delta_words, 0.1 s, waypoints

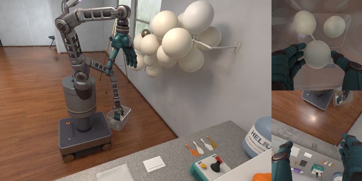R -71 393 985, -1 100 0, 64 1 77, 202, tips 0 -119 232, 37 116 235, 0 116 235, -37 116 235. L -113 1610 1803, 17 99 -2, 41 -5 91, 111, tips 0 73 232, 37 -56 235, 0 -67 235, -37 -55 235. Camera 1774, 4 51 86, 100 -9 0

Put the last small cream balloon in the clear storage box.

R left 1 away 1 tipaway 0t500500500i500500500m500500500r500500500 L down 33 tipaway 1 tipright 1 close 14t500495500i500503500m500501500r500502500
